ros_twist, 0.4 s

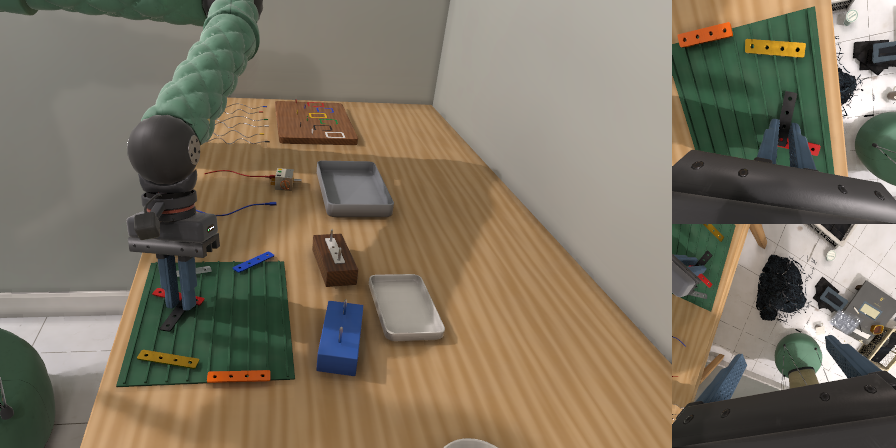R 641 18 268, 0 0 -100, 0 -100 0, 110. L 837 225 21, 21 -10 -97, -88 -44 -15, 15. Camera 1376 -110 498, -55 68 -49, 74 66 8

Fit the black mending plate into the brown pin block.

right_twist: {linear: {x: 0.000, y: 0.000, z: 0.000}, angular: {x: 0.00, y: 0.00, z: 0.00}}
right_gripper: {position: 0.110}
left_twist: {linear: {x: 0.002, y: 0.013, z: 0.040}, angular: {x: 0.00, y: 0.00, z: 0.02}}
left_gripper: {position: 0.000}
